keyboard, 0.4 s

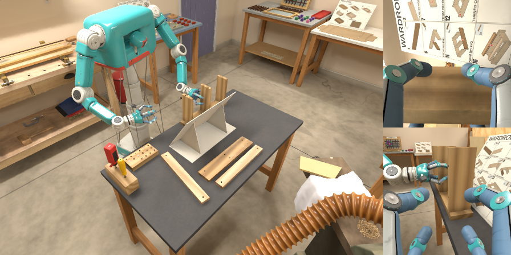R -230 879 1170, 86 0 51, 36 71 -61, 58, tips 0 -36 123, 35 0 123, 0 35 123, -36 0 123. L 92 916 1370, 72 -2 -69, -48 70 -52, 49, tips 0 31 123, 32 0 123, 0 -31 123, -31 0 124. Base. Camera 1033, 0 65 76, 100 -1 0

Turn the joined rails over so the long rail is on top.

L> d1 s1 x14 thumb 0 -6 0 index -4 0 0 middle 0 6 0 ring 7 0 0
